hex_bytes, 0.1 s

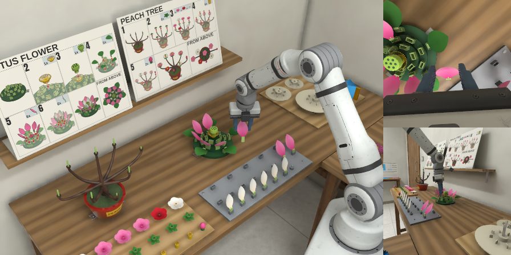R 206 1091 1345, 1 99 14, 100 -2 5, 43. Camera 1188, 0 63 78, 100 -1 0

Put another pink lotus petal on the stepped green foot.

8B66FD8157E582395E9FE
